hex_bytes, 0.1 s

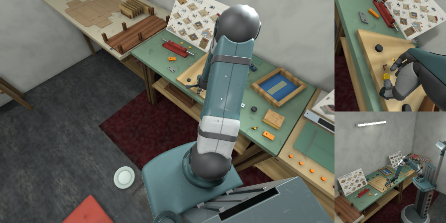R 192 758 603, 2 100 4, 16 -4 99, 15, tips 17 25 106, 17 68 107, 6 43 74. Base. Camera 766, 0 86 50, 100 0 0

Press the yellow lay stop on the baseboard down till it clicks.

7FC7FD7F8800800800D74800800800800800800800800800800800800
